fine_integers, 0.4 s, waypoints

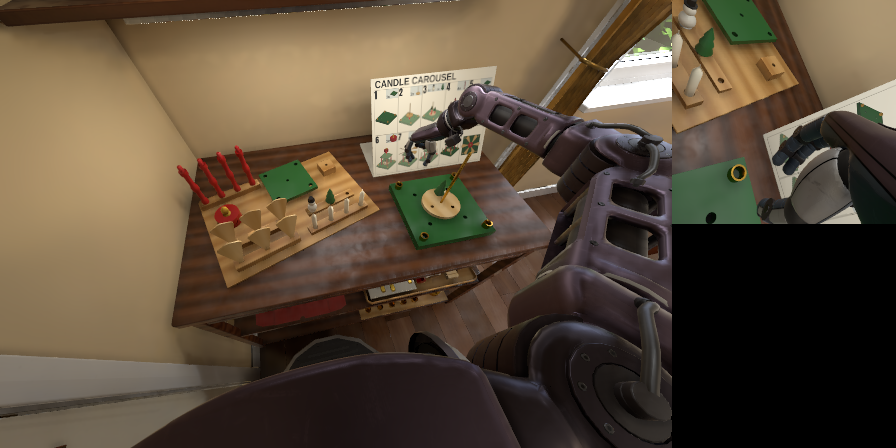R 563 -355 158, -8 -10 -99, 79 60 -13, 30, tips 12 18 105, 20 61 105, 6 60 105, -8 34 55, -18 33 50. Base. Camera 120 -18 603, 53 -12 -84, -22 -98 0
56344,-35518,15772,-13778,-27852,1985,2964,1216,1823,10471,1963,6057,10511,555,6038,10484,-798,3357,5546,-1819,3321,4966,0,0,0

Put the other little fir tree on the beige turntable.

57825,-23678,13763,-13847,-27783,1962,3057,1230,1831,10472,1960,6055,10513,474,5987,10480,-800,3350,5545,-1800,3324,4912,-3,1,-4
